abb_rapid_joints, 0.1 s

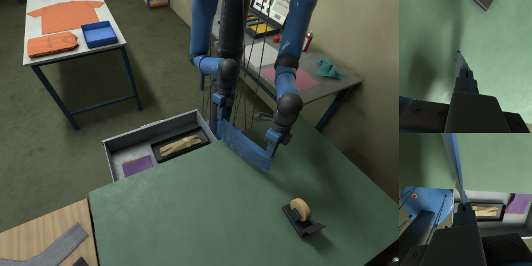R joints -5 -20 138 -7 -108 -23, 331 -220 323, 19 -10 -98, 42 -89 17, 3. L joints -33 32 74 0 -94 59, 569 -103 324, 17 -11 -98, 42 -89 17, 2. Torso joints 798. Base. Camera 914 -516 1007, -59 20 -78, 30 95 2
T_ROB_R: MoveAbsJ [-5.0,-19.7,137.8,-7.1,-107.7,-23.4], vmax, fine, tool0;
T_ROB_R: g_MoveTo 2.9;
T_ROB_L: MoveAbsJ [-33.2,31.9,74.2,-0.2,-94.4,59.0], vmax, fine, tool0;
T_ROB_L: g_MoveTo 2.4;
Set_torso [797.7];
Set_base [0.0,0.0,0.0];

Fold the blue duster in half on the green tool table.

T_ROB_R: MoveAbsJ [-5.1,-20.0,137.4,-8.1,-108.1,-17.9], vmax, fine, tool0;
T_ROB_R: g_MoveTo 5.7;
T_ROB_L: MoveAbsJ [-34.6,35.3,67.9,1.2,-91.4,54.9], vmax, fine, tool0;
T_ROB_L: g_MoveTo 5.5;
Set_base [0.1,0.0,0.0];
